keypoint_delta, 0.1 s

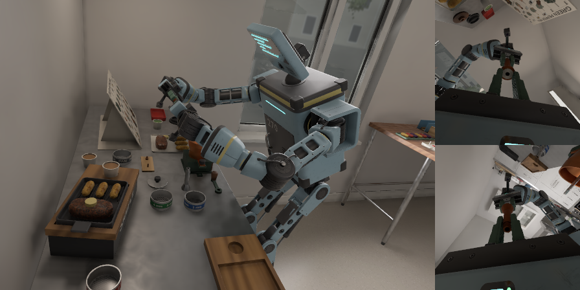R -120 355 1128, 31 1 -95, 70 68 23, 15. L -95 355 1051, -32 1 95, -70 -68 -23, 21. Base. Camera 637, 7 43 90, 99 -16 0

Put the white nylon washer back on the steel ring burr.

R498500509510510505489490498 L500500502505506502494495498 B500500500
